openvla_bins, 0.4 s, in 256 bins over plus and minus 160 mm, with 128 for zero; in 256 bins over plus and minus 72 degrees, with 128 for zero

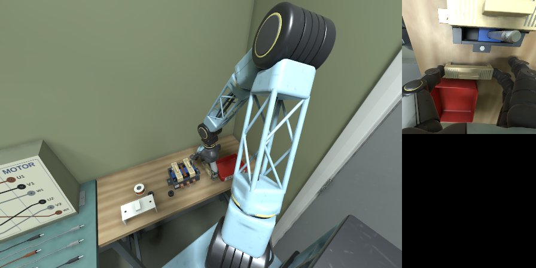R 39 185 944, 0 75 67, -43 -60 67, 102, tips 0 -64 176, 30 94 176, 0 62 179, -30 97 176. Camera 1647, 0 -75 -66

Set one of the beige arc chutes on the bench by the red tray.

128 117 118 128 128 128 185 128 122 129 128 134 125 128 133 128 128 133 125
